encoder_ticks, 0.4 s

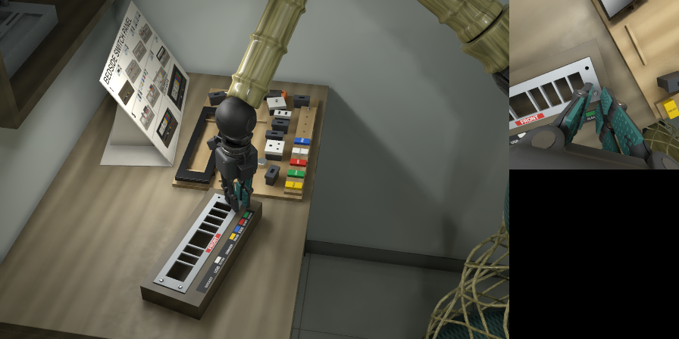R joints 136 38 15 109 -59 -45 -65, 695 -365 851, 0 0 -100, -99 -15 0, 17. Torso joints 584. Base. Camera 1052 649 1868, -28 -70 -65, -93 36 0
3600,2476,2215,3286,1378,1540,1307,17,584,0,0,2048

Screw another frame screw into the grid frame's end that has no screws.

3571,2553,2290,3293,1284,1472,819,17,585,0,0,2048
